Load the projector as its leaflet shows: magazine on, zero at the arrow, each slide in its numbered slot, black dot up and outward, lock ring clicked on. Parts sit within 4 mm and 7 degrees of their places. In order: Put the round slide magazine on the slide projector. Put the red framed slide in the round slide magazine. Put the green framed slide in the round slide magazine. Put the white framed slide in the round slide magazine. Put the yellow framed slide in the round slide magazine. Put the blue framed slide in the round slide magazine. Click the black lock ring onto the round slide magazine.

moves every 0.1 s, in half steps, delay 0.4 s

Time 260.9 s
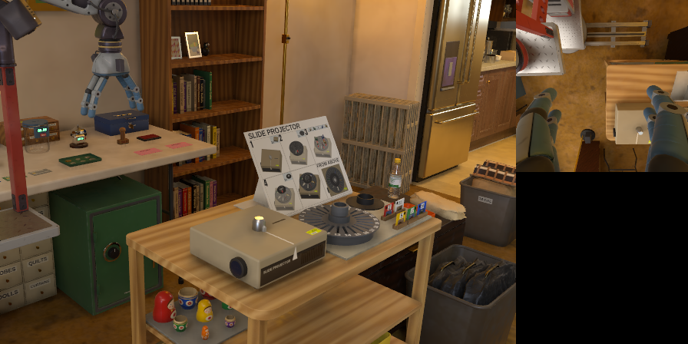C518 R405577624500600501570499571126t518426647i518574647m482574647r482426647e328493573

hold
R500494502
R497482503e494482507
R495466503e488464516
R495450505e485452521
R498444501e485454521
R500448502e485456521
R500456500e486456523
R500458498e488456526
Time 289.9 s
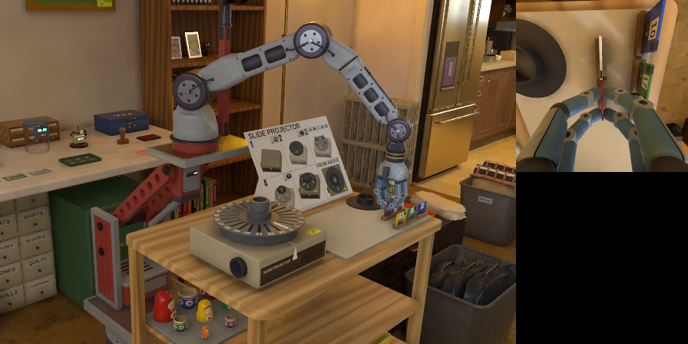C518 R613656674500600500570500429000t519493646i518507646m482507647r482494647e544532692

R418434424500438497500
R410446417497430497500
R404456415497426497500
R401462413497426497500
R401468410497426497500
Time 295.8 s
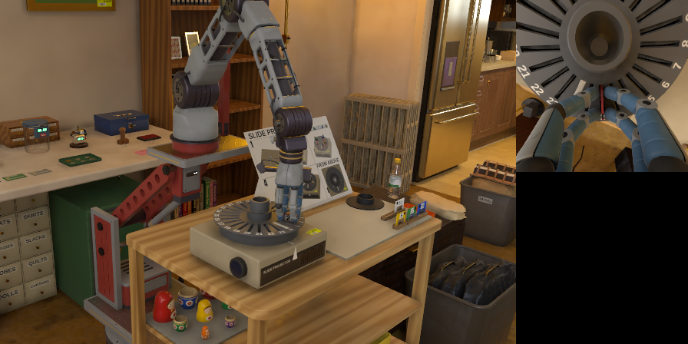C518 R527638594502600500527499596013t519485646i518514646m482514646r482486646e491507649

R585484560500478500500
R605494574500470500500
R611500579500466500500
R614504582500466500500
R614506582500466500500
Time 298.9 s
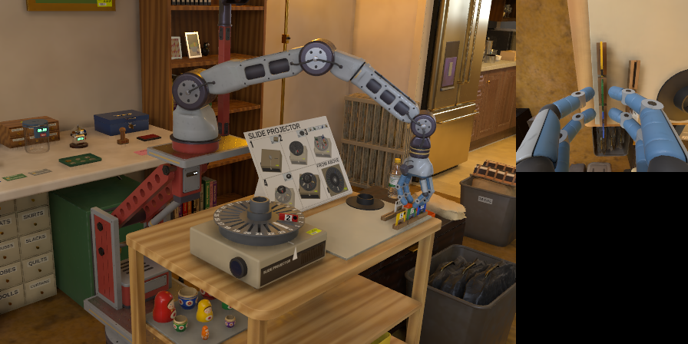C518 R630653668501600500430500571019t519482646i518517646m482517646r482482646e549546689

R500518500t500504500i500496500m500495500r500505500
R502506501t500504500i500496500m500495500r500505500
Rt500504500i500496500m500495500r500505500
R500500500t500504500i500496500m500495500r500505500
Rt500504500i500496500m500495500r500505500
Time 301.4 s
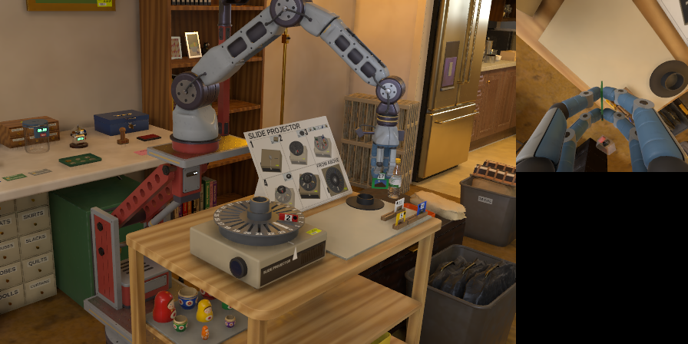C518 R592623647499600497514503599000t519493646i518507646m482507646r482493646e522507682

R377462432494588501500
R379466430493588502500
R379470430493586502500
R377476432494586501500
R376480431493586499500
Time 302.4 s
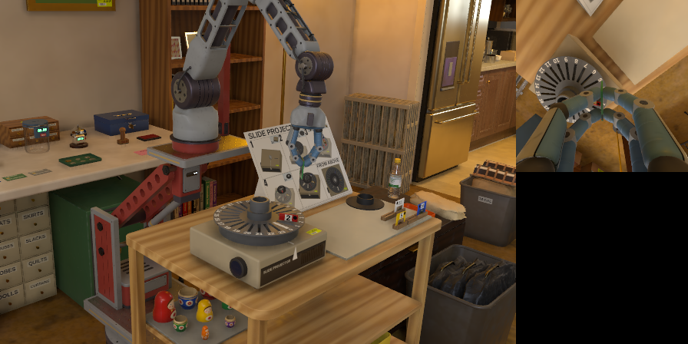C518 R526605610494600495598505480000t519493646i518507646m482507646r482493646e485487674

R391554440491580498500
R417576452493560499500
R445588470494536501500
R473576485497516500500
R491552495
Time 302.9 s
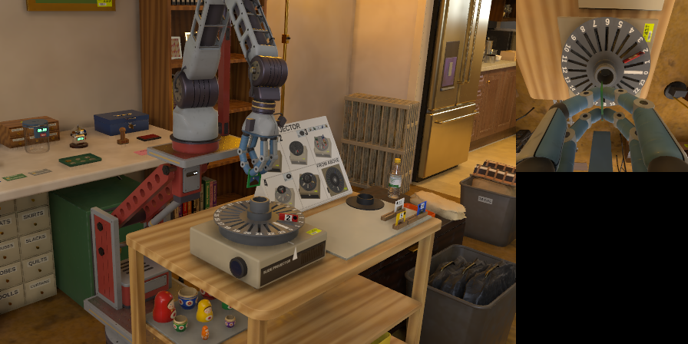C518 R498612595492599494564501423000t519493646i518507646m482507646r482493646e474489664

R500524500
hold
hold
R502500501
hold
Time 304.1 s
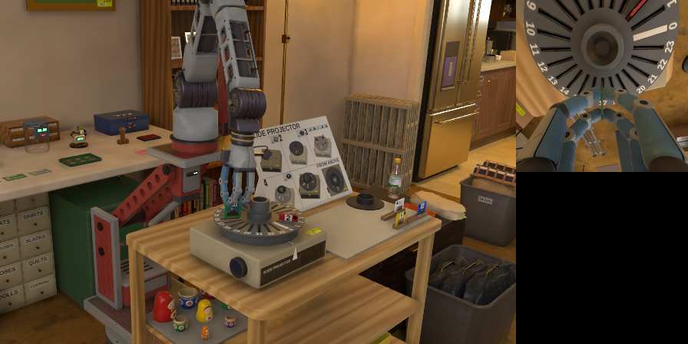C518 R491627590491599493550499413000t519493646i518507646m482507646r482493646e474496654

R504510501
R504508501
R502508501501500498500
R497510500504498495500
R497512500505500494500
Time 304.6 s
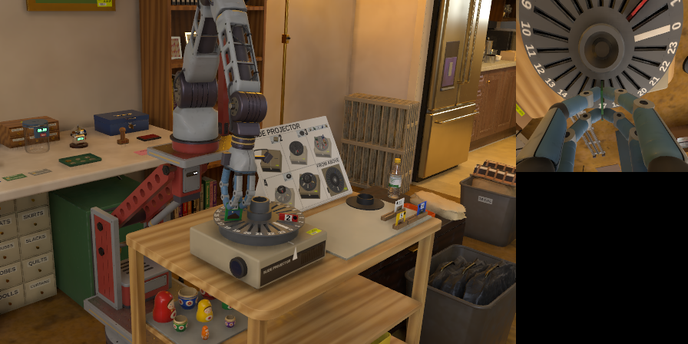C518 R491630590491599493550499413000t519493646i518507646m482507646r482493646e475497652

R498512499504500493500
R498512499502500494500
R498514499502500494500
R498514499504500495500
R498512499504500495500
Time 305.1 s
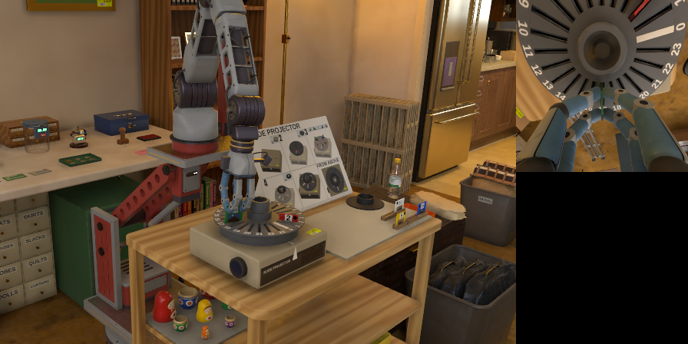C518 R491632590493600495550499413000t518493646i518507646m482507646r482493646e474499650

R500512500502500494500
R500512500
R498512499503500497500
R498512499504500495500
hold
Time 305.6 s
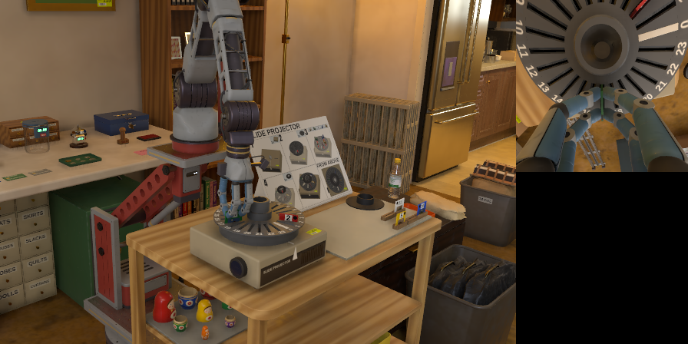C518 R491636590498600498550499414000t518493646i518507646m482507646r482493646e473501648

hold
hold
Rt500508496i500490495m500488495r500511495
R502498501t500502499i500497499m500496499r500503499
Rt500499500i500501500m500501500r500499500
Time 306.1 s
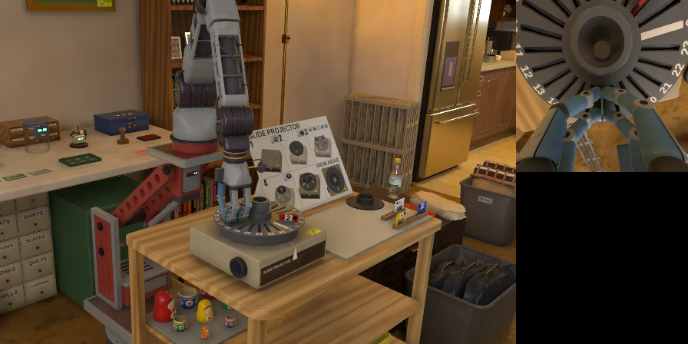C518 R490638590501600499550499414000t518493646i518507646m482507646r482493646e472502646

hold
Rt500499500i500501500
Rm500501500r500499500
Rt500497500i500503500m500503500r500497500
R500498500t500493500i500507500m500509500r500491500
R500486500t500492500i500508500
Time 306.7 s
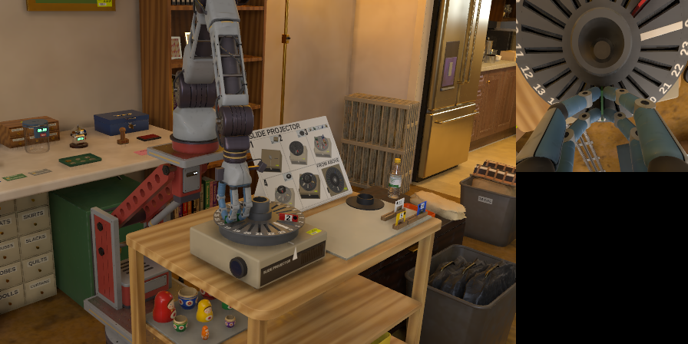C518 R490638590501600499550499414002t518491646i518509646m482509647r482491647e472502646

R502468501i500505500r500494500
R508442506
R523424516
R555424538500498500500
R583438556500494500500
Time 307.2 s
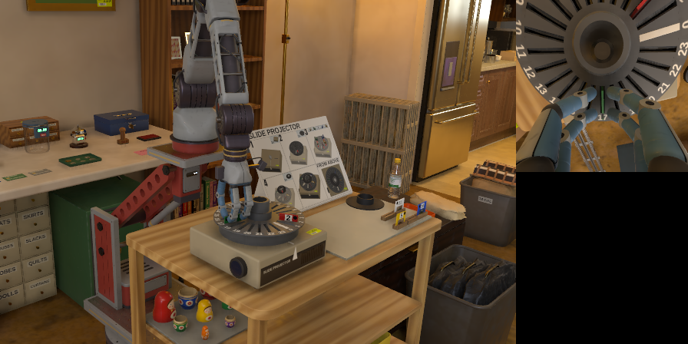C518 R491635590501600499550499414017t518483646i518516646m482517647r482483647e472500648

R602460572500494500500i500501501
R608474577500494500500
R613488581502494501500
R613496581502494501500
R614504579501494498500
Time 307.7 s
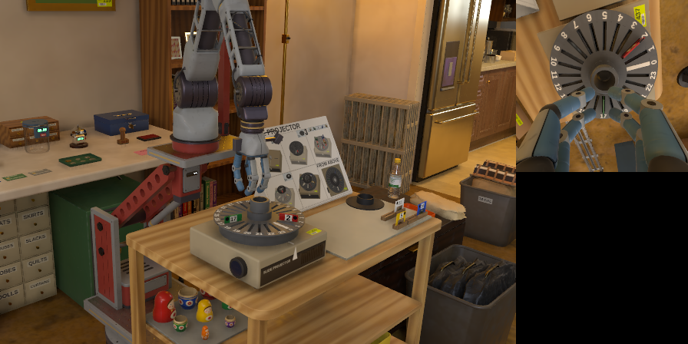C518 R506618601501600499553498415018t518483646i518517646m482518647r482482647e476491663

R614508579501494498500
R614512579501494498500
R611516579501494498500
R611520579501494498500
R612522578500494500500
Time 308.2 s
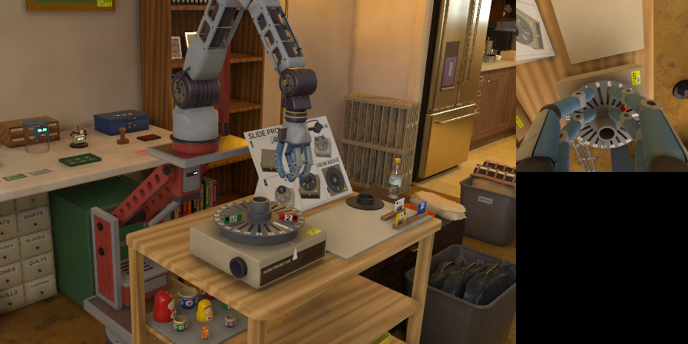C518 R535618622500600499557499418019t518483646i518518647m482518647r482482647e490490673

R611526579500494500500
R609526578500494497500
R609530578500494497500
R609532578501494498500
R609536578501494498500
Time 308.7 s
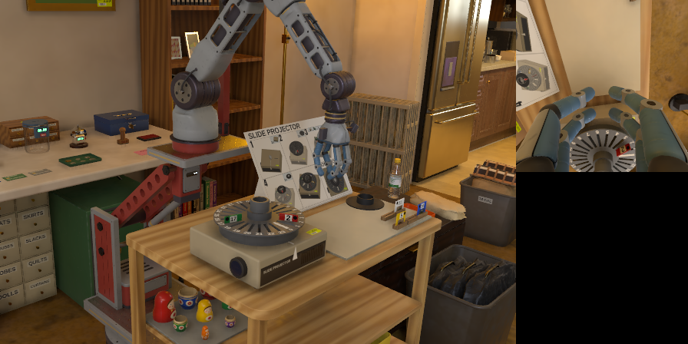C518 R567623644500600499562500421019t518483646i518518647m482518647r482482647e507496680

R608536577501494498500
R608540577500494500500
R606544575500492500500
R605552574500492497500
R600556570500494497500
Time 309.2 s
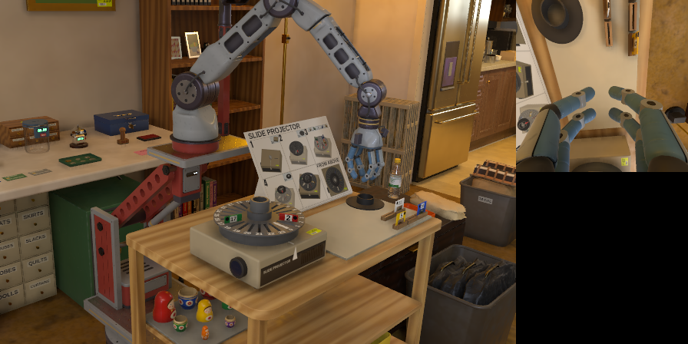C518 R595632665500600500566500425019t518483646i518518647m482518647r482482647e525507688

R590562564
R574562551501496498500
R546552533
R520538514
R505520504
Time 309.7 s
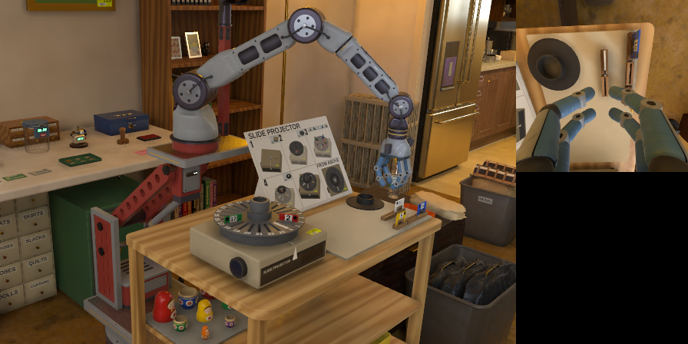C518 R620646683500600500569500428019t518483646i518518647m482518647r482482647e543528697

hold
hold
hold
hold
hold
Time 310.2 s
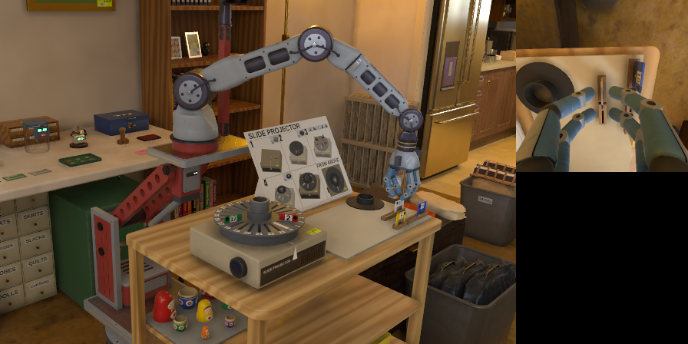C518 R624653686501600500570500429019t518483646i518518647m482518647r482482647e548537699

R497512497t500501501i500497500m500497500r500502500
R494524492t500504501i500494500m500494500r500505500
R491530490i500494500r500505500
R491526492t500506500i500493500m500494500r500505500
R493518496t500506500i500493500m500494500r500505500
Rt500506500i500493500m500494500r500505500
Rt500506499i500494499m500494499r500506499
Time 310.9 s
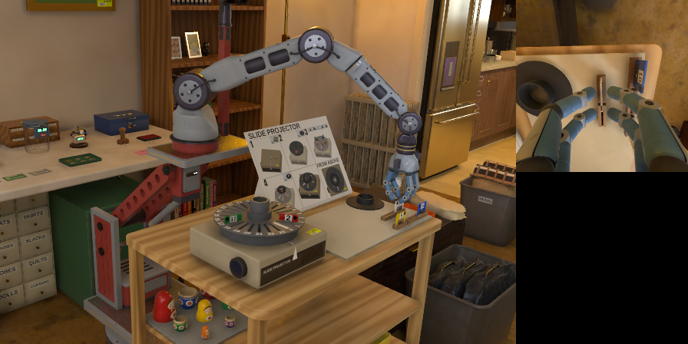C518 R623656684501600500570500429012t518486647i518513647m482513647r482486647e548538698

Rt500501499i500498499r500506500
Rt500504498i500493497m500496498r500504498
Rt500508496i500487494m500490495r500508496
Rt500510496i500485493m500489495r500509495
Rr500508496
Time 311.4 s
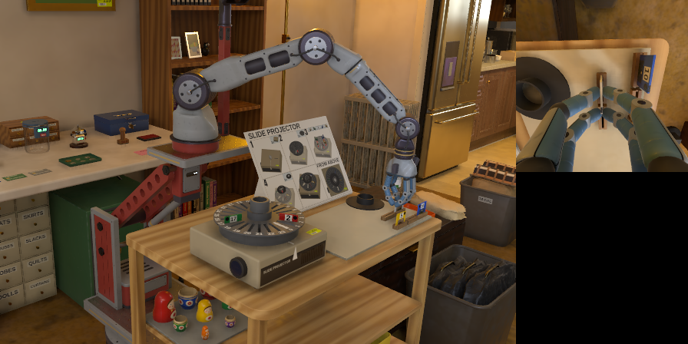C518 R622659684501600500570500429000t518491647i518508648m482506647r482493647e548539697

R500498500i500487494m500491496r500509496
R501484498
R501466498
R494444495
R483428486499498502500
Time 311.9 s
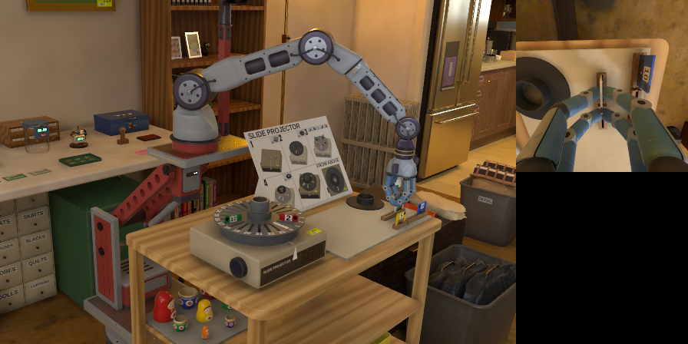C518 R622658684501600500570500429000t519492647i518506647m482504646r482495645e548539697

R457422461497492500500
R432428438497488500500
R410438420497482500500
R403448414499480502500i500486493m500490495r500509495
R398458410497478503500m500491495
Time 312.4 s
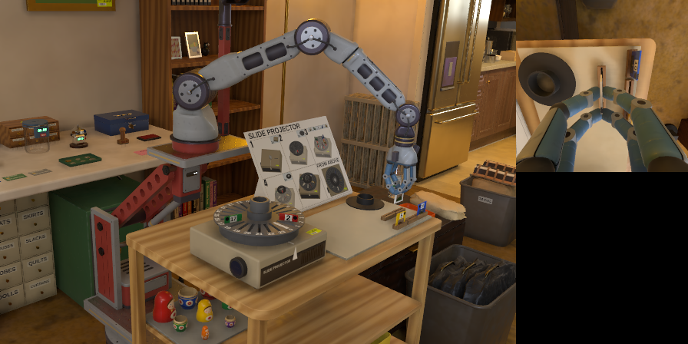C518 R618644680501600499572499431000t519492647i518506647m482504646r482495646e542528696

R398462407496478502500t500510496i500485493m500489495r500510495
R396466409496478502500t500511495i500483492m500488494r500512494
R395470407496478502500t500510495i500485493m500490495r500510495
R395474407496478502500t499509496i500486493r500509496
R395476407497478503500t499510495i500484492m500489494r500511495
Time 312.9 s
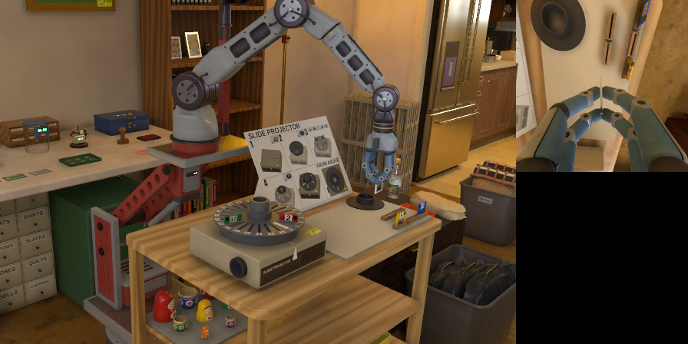C518 R594631658501600497583497444000t519492647i518506647m482503645r482495645e526509686

R395478407497478503500t500509496i500487494m500491496r500509496
R395482407496478502500t500510496i500485493m500490495r500510496
R393482406495478503500t500509496i500487494m500491496r500509496
R395484405495478503500t500510496i500485493m500490495r500510496
R395486405497478503500t500511495i500483492m500488494r500512494
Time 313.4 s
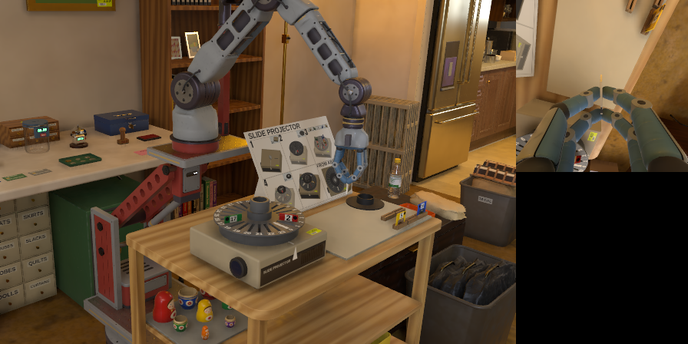C518 R567625634501600494592497462000t519493647i518506647m482504645r482494645e509499677

R393490406497478503500t499512494i500482491m500486493r500513493
R393492406495478503500
R393494406495478503500t499511495i501483492m500488494r500512494
R393500406496478505500t500512495i501482491m500487493r500513494
R396508409497480503500
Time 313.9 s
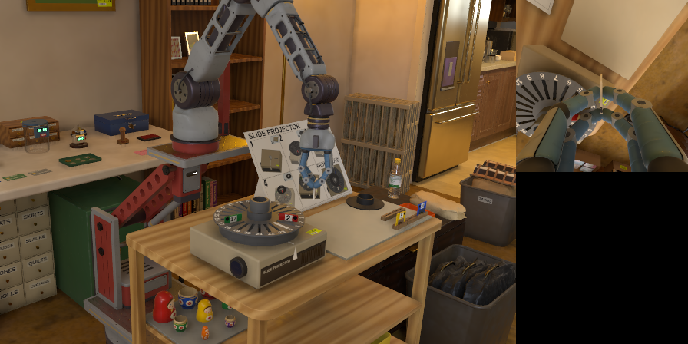C518 R537621607501600491599497483000t519493647i518506647m482503645r482494645e493495667

R410516420496486502500t500512494r500514493
R427524434497492500500t500510495i501484492m500489495r500511495
R457530461t500509495i501486493m500490495r500509495
R480530483499500502500t500508496i501486494m500491496r500509496
R498520499t499509496i501486493m500490495
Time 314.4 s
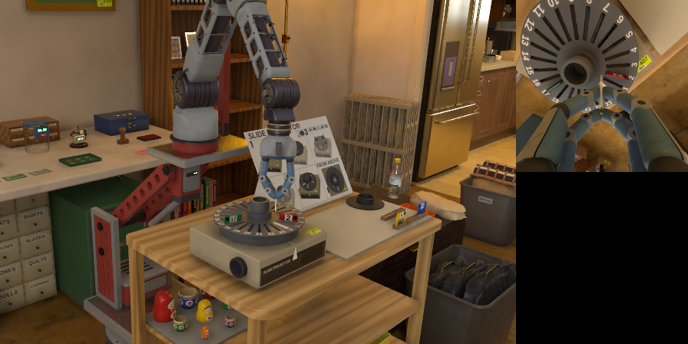C518 R511622584501599488600499499000t519493647i518506647m482504645r482494645e481497656

Ri501487494m500491496
hold
R500500500
hold
hold
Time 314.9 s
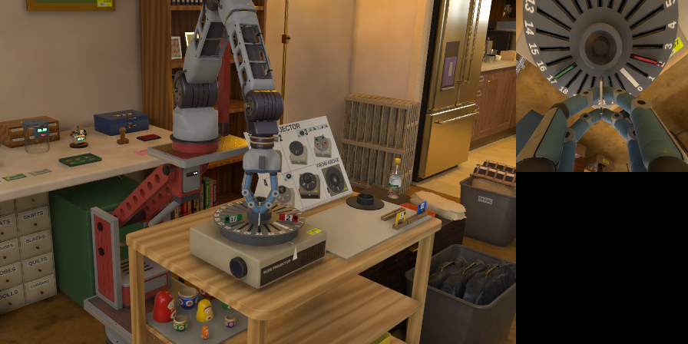C518 R507627581501599487600499500000t518492647i518506647m482503645r482494645e479500651

R499498494
R500498487
R501500483501500498500
R500502484
R499500489
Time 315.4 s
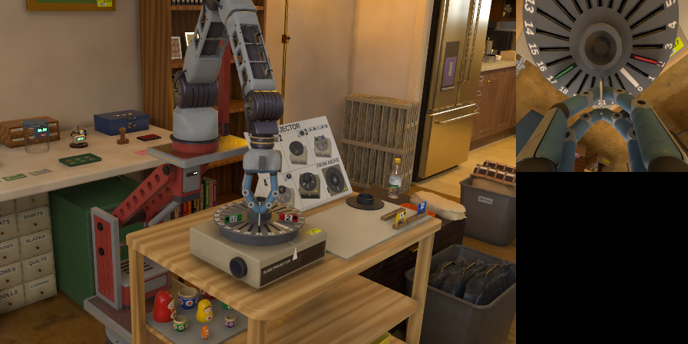C518 R507627580501599487600499500000t518492647i518506647m482504646r482494645e479500651

hold
R500500500
hold
hold
hold
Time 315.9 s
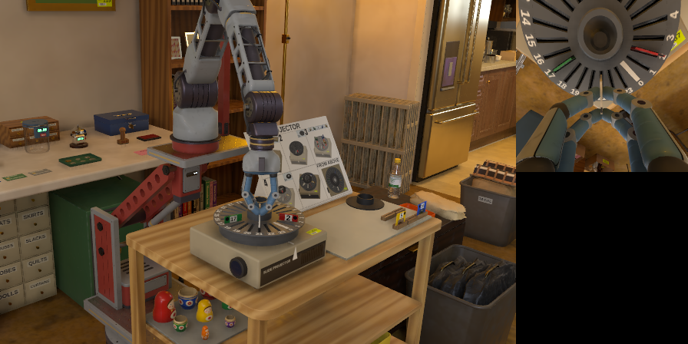C518 R507627577501599488600499500000t518492647i518506647m482504646r482494645e479502649

R500504500
R500510500
R500514500
R502512501
R500510503
R501508506
R499508504
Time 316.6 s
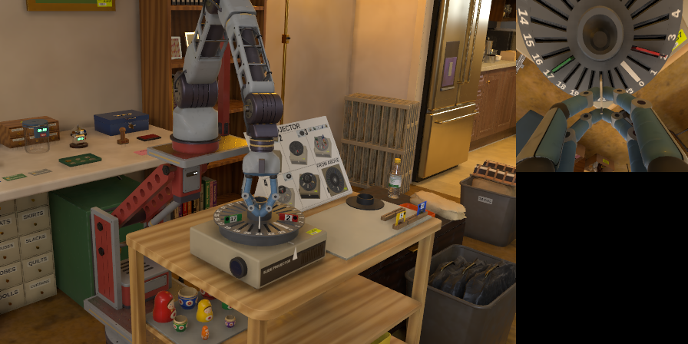C518 R507629577501599487600499500000t518492647i518506647m482504646r482494645e479502648

R500510500503500500500
R501512496506500499500
R501512496507500501500
R500510497507500501500
R500512497506500499500
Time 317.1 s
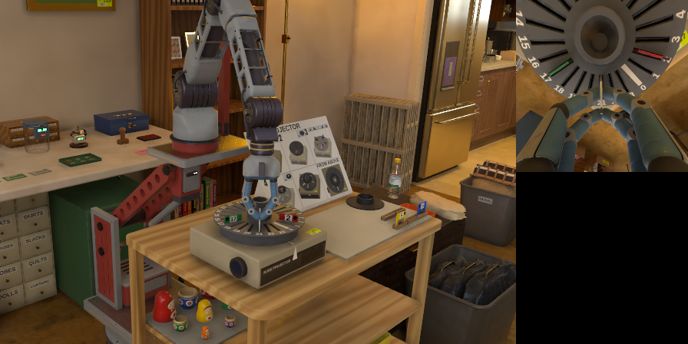C518 R507631578501599488600499500000t518492647i518506647m482504646r482495645e480503647

R500512497506500499500
R501512496
R500512497504500501500
R500512497506500499500
R500512497506500499500
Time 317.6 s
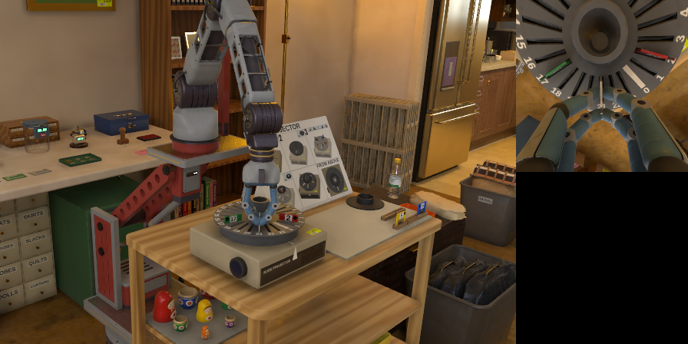C518 R507634577501600494600499500000t518492647i518506647m482504646r482495645e480507644

R500510497
R501512498503500500500
R501508498503500500500
hold
Rt500509496i500486493m500490495
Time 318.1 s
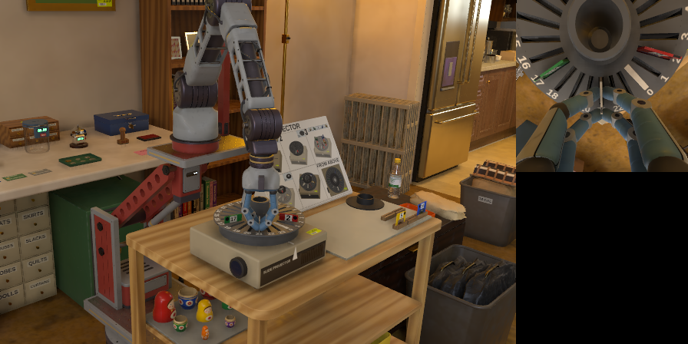C518 R507637577501600498600499500000t518492647i518506647m482504646r482495645e481510641

hold
Rt500507497i500489495m500492496r500507497
Rt500503498i500495498m500497498r500503498
Rt499500500i500501500m500501500r500501500
Rt500499500r500499500
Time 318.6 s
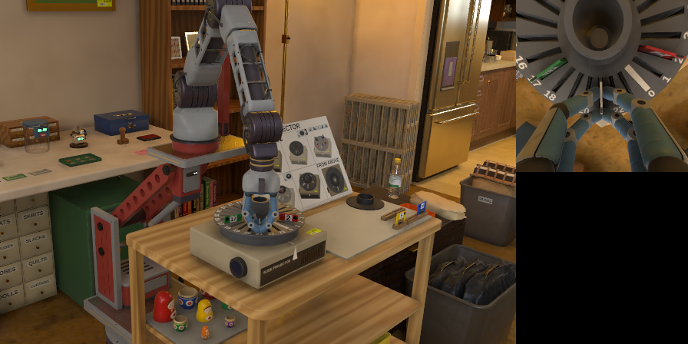C518 R508638576501600499600499500000t519492647i518506647m482504646r482494646e481511640

Ri500501500m500501500
Rt500499500m500501500r500498500
Rt500498500i500502500m500503500r500497500
Rt500494499i500507499m500509500r500493500
R500498500t500492500i500510500m500512501r500489501
R498488499t500494500i500508500r500492501
R500474500i500504500
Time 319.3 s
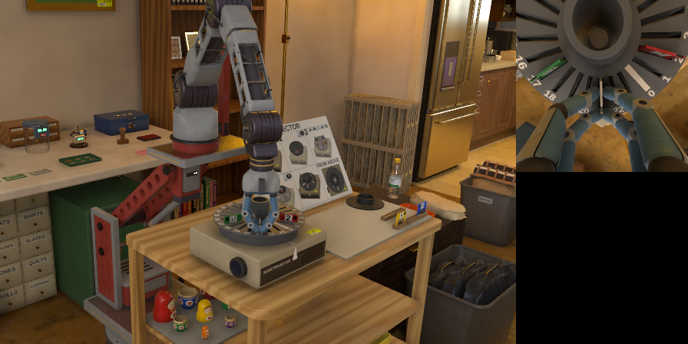C518 R508638576501600499600499500003t518490647i518509647m482505646r482493646e481511640

R508460506
R521456515
R549462535502506501500
R576474555502512501500
R597484571500518500500
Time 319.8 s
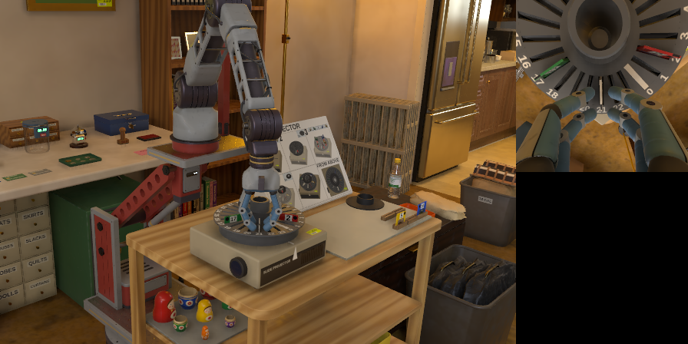C518 R508635576502600499600498500019t518482647i518517647m482517647r482483646e480508642

R607492578500522500500
R613498581500524500500
R613502581500524500500r500499500
R611506579501524498500
R611510579501524498500
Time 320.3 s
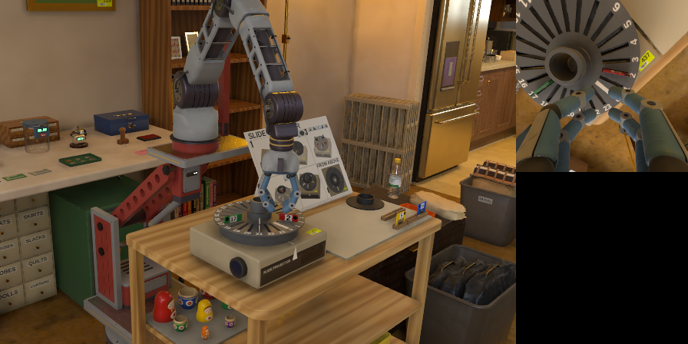C518 R525627589501600499600499490019t518482647i518517647m482517647r482483646e490503652

R611514579501524498500
R610516581500524500500
R610518581500524500500
R611518579500524500500
R609522578501524498500
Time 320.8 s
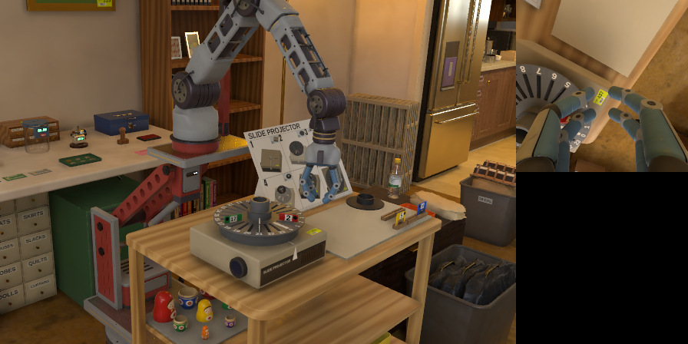C518 R553628610501600499595499469019t518482647i518517647m482517647r482482646e505505662

R609524578501524498500
R608528579500524497500
R609532578498522499500
R608538577500522500500
R605542574501524498500
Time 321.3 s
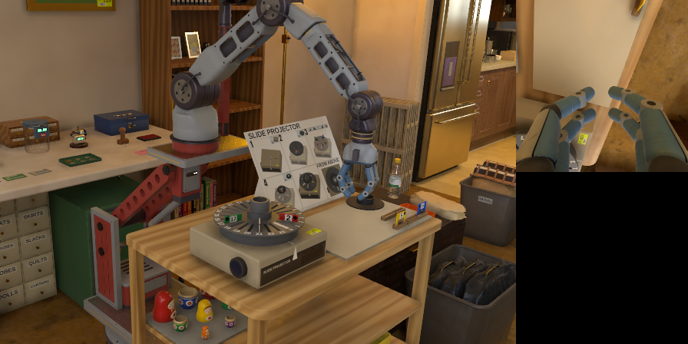C518 R582633630500600499586499449019t518482647i518517647m482517647r482482646e522513672

R593550567501520498500
R578556557500514497500
R552554538498508499500
R526540519
R507524504
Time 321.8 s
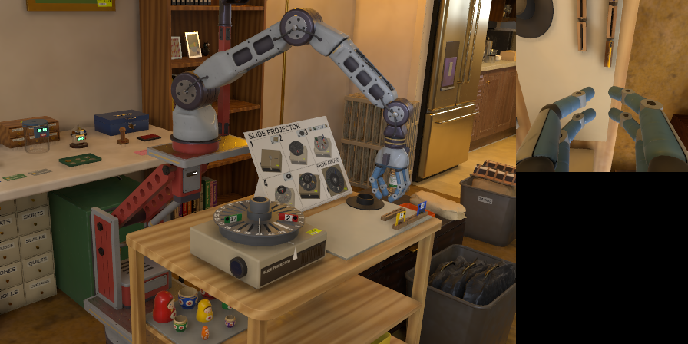C518 R611644652500600500573500432019t518482647i518517647m482517647r482482646e538529681

R502508501501500498500
hold
hold
hold
R500512500t500503500i500497500m500497500r500502500
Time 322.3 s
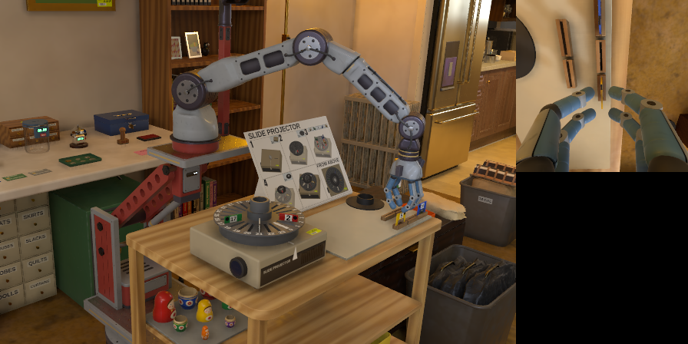C518 R618653657500600499570499429019t518482647i518517647m482517647r482482646e544538683

R500524503500498500500t500506500i500495500m500495500r500505500
R500532503i500495500m500495500
R503528503500498500500t500506500i500494500m500495500r500505500
R502518501t500505500i500494500m500495500r500505500
Rt500505500i500494500m500495500r500505500
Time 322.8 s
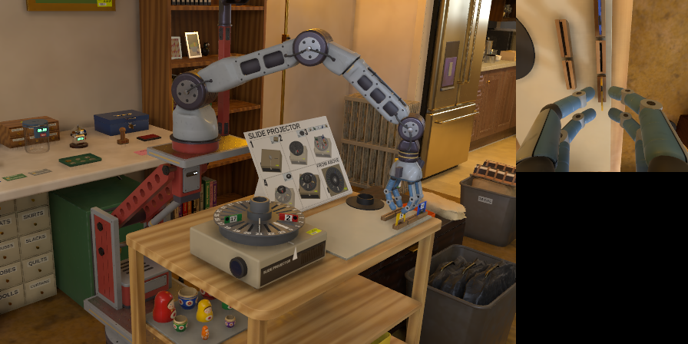C518 R618655657501600500571499429014t518485647i518515647m482515647r482484646e544540683

Rt500505500i500494500m500495500r500505500
Rt500501500i500499500m500495500r500505500
Rt500502499i500497499m500499500r500501500
Rt500506497i500491496m500493497r500506497
Rt500511495i500484493m500487493r500512494
